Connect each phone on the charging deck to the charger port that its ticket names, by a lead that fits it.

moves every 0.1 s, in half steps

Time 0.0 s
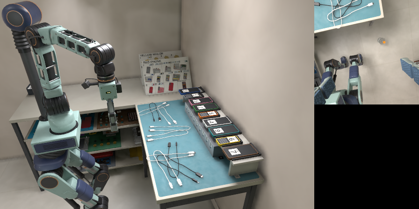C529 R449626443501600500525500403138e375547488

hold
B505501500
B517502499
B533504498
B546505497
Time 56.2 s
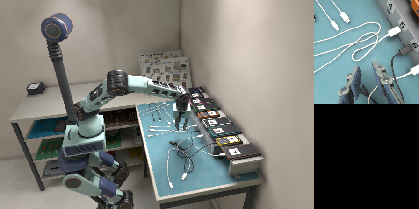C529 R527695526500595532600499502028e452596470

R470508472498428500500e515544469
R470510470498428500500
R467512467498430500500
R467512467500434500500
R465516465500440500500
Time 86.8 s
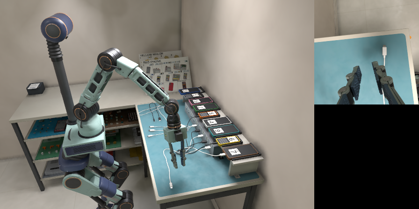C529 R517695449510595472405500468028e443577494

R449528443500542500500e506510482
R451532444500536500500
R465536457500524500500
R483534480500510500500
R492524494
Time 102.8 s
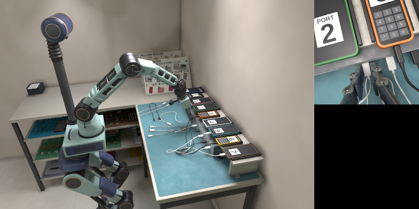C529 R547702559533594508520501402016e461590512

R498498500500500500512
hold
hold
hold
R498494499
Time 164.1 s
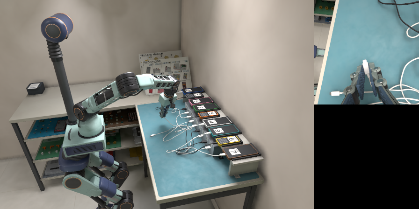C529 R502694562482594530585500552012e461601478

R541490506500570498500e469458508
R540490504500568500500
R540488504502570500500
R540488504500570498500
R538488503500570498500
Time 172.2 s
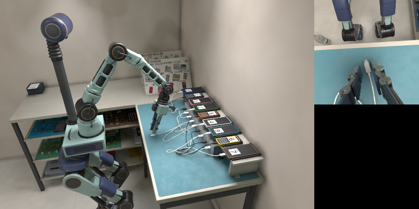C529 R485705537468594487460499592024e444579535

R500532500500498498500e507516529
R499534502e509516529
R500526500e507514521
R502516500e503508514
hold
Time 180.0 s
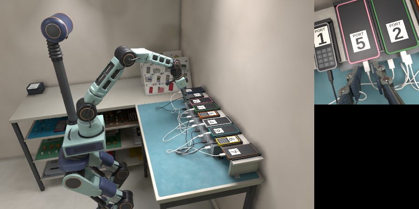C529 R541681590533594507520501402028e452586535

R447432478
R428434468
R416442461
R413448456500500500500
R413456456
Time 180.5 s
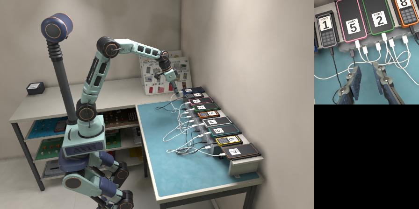C529 R522664581534594508520501402028e431570526

R418466461
R439484470
R467508483
R490518494
R500510500
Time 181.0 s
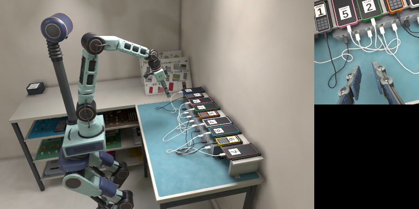C529 R509662574534594508520501402028e418565521

hold
hold
hold
hold
hold
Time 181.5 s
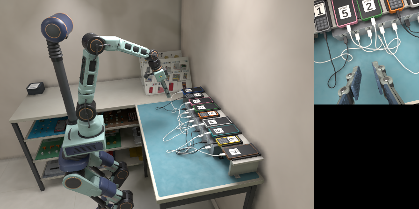C529 R509662574534594507520501402028e418565521

hold
hold
hold
hold
hold
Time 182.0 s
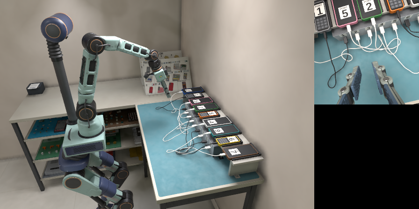C529 R509662574534594507520501402028e418565521

done
